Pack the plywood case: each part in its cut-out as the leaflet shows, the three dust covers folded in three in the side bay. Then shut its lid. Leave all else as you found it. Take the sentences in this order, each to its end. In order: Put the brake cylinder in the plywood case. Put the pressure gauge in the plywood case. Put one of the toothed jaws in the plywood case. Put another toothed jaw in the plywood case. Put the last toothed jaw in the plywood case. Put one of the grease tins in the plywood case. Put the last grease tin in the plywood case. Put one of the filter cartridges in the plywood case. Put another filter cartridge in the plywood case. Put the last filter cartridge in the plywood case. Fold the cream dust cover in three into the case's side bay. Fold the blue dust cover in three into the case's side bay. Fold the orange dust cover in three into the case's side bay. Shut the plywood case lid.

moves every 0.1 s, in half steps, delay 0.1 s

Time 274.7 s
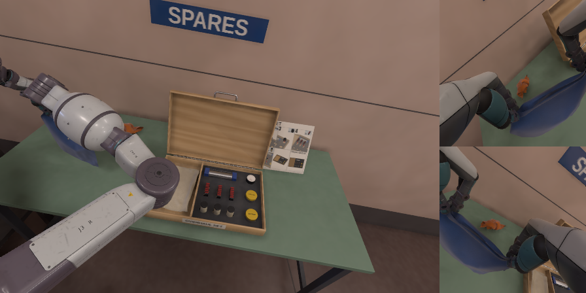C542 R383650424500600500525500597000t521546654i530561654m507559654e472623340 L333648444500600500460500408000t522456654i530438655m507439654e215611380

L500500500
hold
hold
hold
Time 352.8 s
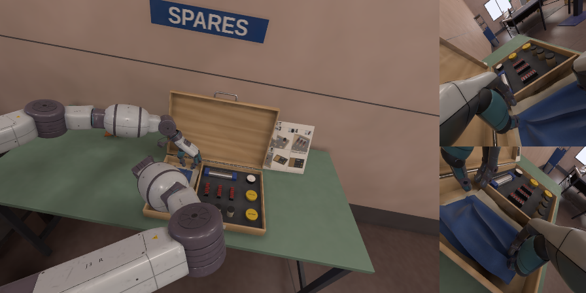C542 R464725388475597499597525503008t521544653i530572654m506572654e504614300 L486709438500600500401500513025t521465653i529420655m506419654e355634411

hold
R503502500
R503504500
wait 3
R506502499
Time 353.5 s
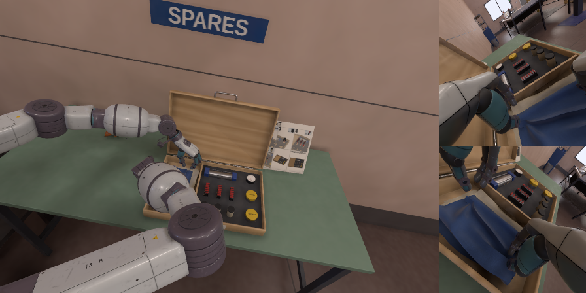C542 R464725388475597499597525503008t521543653i530571654m506572654e504614300 L486709438500600500401500513025t521465653i529420655m506419654e355634411

R510502500e501494496
R513502499e501494496
R513500499m500500501
R512504497
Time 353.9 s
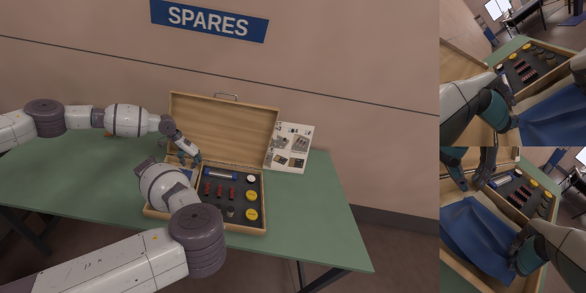C542 R466725388475597499597525502007t521543653i530571654m506572654e504614299 L485709438500600500401500512025t521465653i529420655m506419654e355634411

R511500498
R508500499
hold
hold
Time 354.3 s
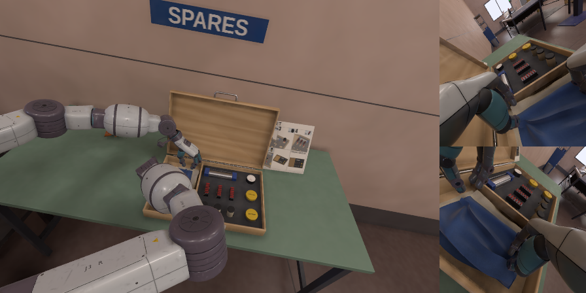C542 R468725388475597499597525503007t521543653i530571654m506571654e504614298 L486709438500600500401500513025t521465653i529420655m506419654e355634411

hold
R494490501500500493500t500499500i500502500m500502500
R492480501501502486500t500495501i500506501m500506501
R489476502500504483500t500491500i500509500m500510500
R488478499500504483500t500491500i500509500m500509500
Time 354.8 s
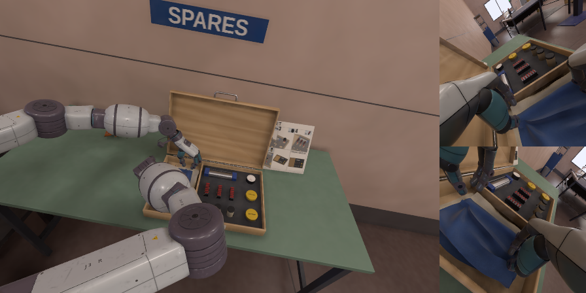C542 R467723388482598500598518502014t521541653i530575655m506575655e503612301 L486709438500600500401500513025t521465653i529420655m506419654e355634411

R490488500499504484500m500506500
R492498501499504487500e483490530
R490504503499502487500
R492504501499500487500
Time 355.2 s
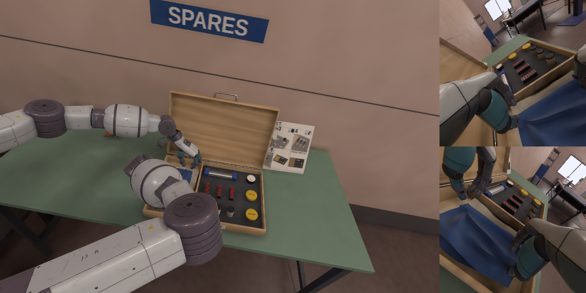C542 R466721388491600500600509499028t521534653i530582654m506583655e501610305 L486709438500600500401500513025t521465653i529420655m506419654e355634411

R490506500498500489500
R492506501500502490500
R496508502500502493500
R498512499
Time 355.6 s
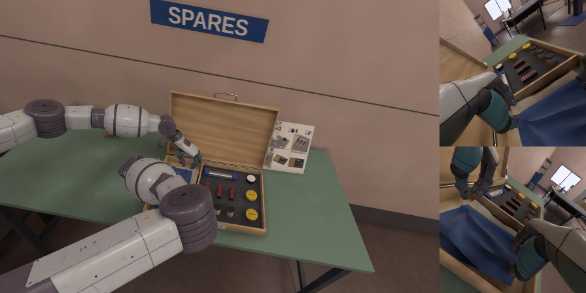C542 R464722388500600500600500498029t521533653i530583654m506583655e497611311 L486709438500600500401500513025t521465653i529420655m506419654e355634411

R501514498
R501514498
R500514500
R500512500
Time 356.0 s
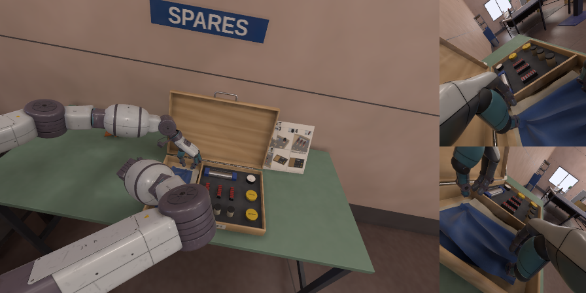C542 R464724388501600500600499498029t521533653i530583654m506583655e497613311 L486709438500600500401500513025t521465653i529420655m506419654e355634411

R500508500
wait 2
Rt500499501
R500502500500500497500
R500504500499500492500
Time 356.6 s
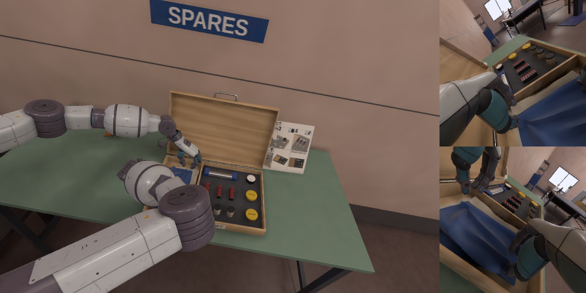C542 R464726388501600500600499498029t521533653i530583654m506583655e497613311 L486709438500600500401500513025t521465653i529420655m506419654e355634411

R500506500499500487500m500501500
R499506502499500487500e483498527
R502508501498500489500t501500500
R503510500
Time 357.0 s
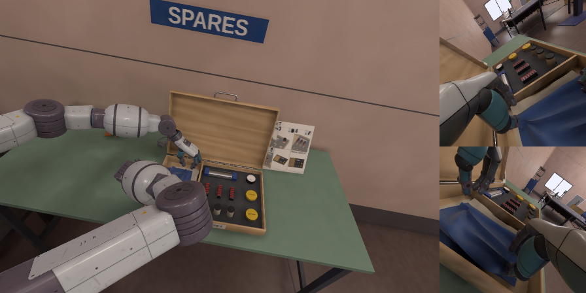C542 R464725388508600500600492498030t521532654i530583654m506583655e495613315 L485708438500600500401500512025t521465653i529420655m506419654e355634411

hold
Rt502501500
hold
Rt502498499i500504500m500503500
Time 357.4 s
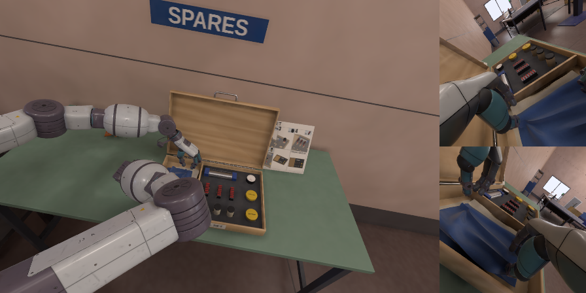C542 R464725388510600500600490498031t521532654i530583654m506584655e494613316 L485708438500600500401500513025t521465653i529420655m506419654e355634411

R507510500t502494499i500507500m500506500
R510510500500502500500t502489499i500510500m500509500
R510510500t502485500i500511500m500511500
R508508499500500500500t502485500
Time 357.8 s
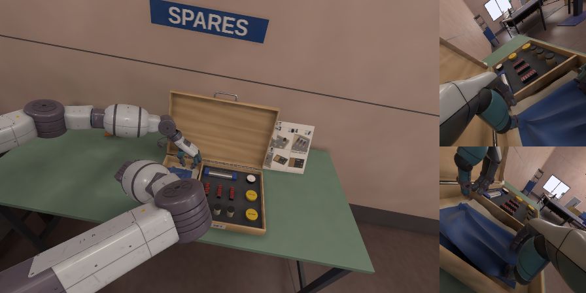C542 R466726388509600500600491497047t521525652i530593654m506593655e495613315 L486709438500600500401500513025t521465653i529420655m506419654e355634411

R507508500500500500500t502486501
R506508499500500500500
R506508499499500502500t501491501
R506510499t501494501
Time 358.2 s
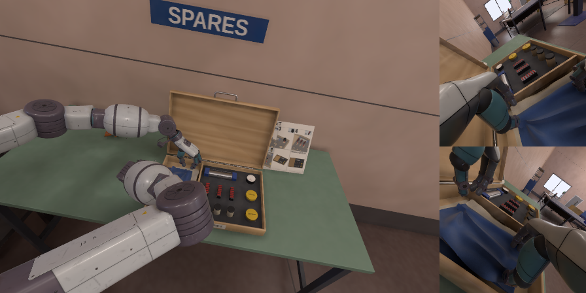C542 R467726388508600500600492498060t522516652i530597654m506597655e495613314 L486709438500600500401500513025t521465653i529420655m506419654e355634411

R507510500500500500500
Rt500499501m500499500
Rt500507500i500497500m500498499
Rt500515499i500493499m500496499
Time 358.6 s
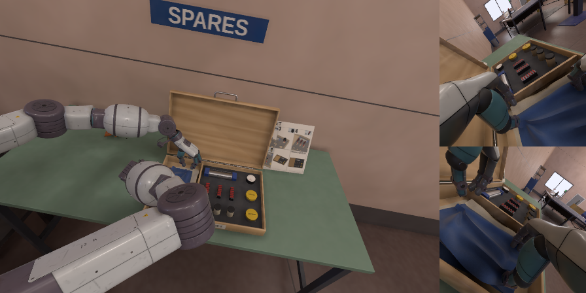C542 R468726388506600500600494498063t522513653i530597654m506597655e496613312 L485708438500600500401500513025t521465653i529420655m506419654e355634411

R501510498t501520498i500490499m500495499
Rm500495499
Rt500495501i500506501m500503501
Rt500487502i500509501m500505501
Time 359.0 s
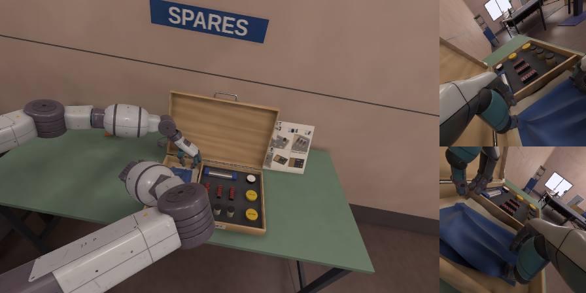C542 R468726388506600500600494498038t522531651i530587654m506591653e496613312 L485709438500600500401500513025t521465653i529420655m506419654e355634411

Rt499484502
Rt500486501
Rt500488501
Rt500489501
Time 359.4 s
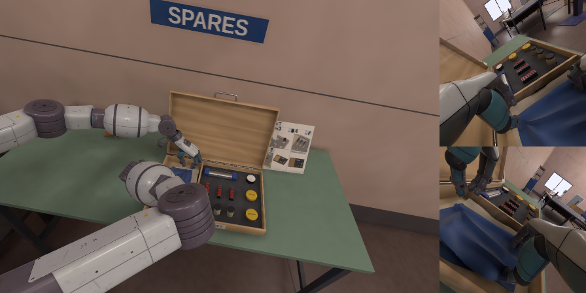C542 R468726388507600500600493498056t521519653i530596655m506597654e496613312 L486708438500600500401500513025t521465653i529420655m506419654e355634411

hold
hold
Rt501495500
R497506500
R497492500t501497500
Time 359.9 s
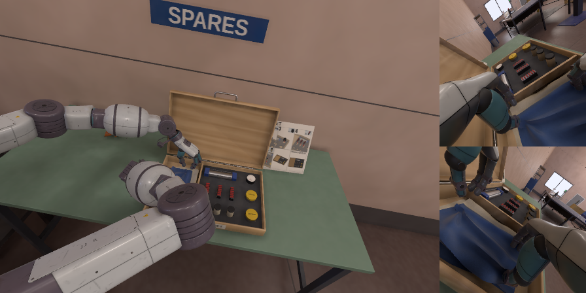C542 R468725388506600500600494498061t521515654i530597655m506597654e497613312 L486709438500600500401500513025t521465653i529420655m506419654e355634411

R498474499
R501452498t500502500e501466491
R503438500t500505500e504460488
R504434501t500505500e506460485
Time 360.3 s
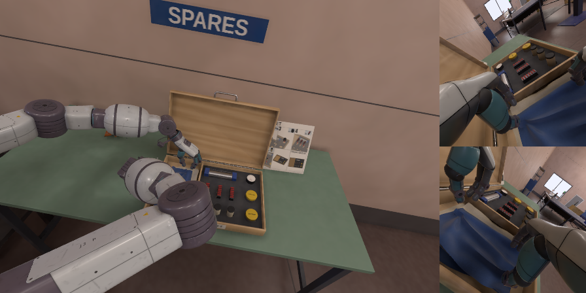C542 R469716388507600500600493498061t522515654i530597655m506597654e497607310 L486708438500600500401500512025t521465653i529420655m506419654e355633411

R502448497t500504500e507470483
R504464501e503476490
R502488501
hold
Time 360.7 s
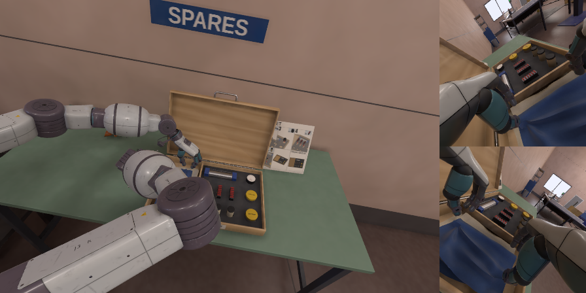C542 R469709388507600500600493498058t522518654i530597654m506597654e498602308 L486708438500600500401500512025t521465653i529420655m506419654e355633411

hold
R496502502499500504500t500502500i500498500m500498500
R490506503500500507500t500505500i500495500m500495500
R488508503500500510500
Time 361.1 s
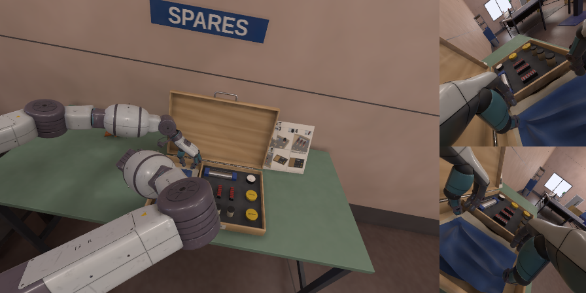C542 R468710388505600499600495498054t522520654i530595655m506595654e498603308 L486709438500600500401500513025t521465653i529420655m506419654e355634411

R488508503502498511500t499505500i500495500m500495500
R488508503502498511500t499504499i500495500m500495500
R489508502500500510500t500505499i500495500m500495500
R489508502500500510500t500505500i500495500m500495500
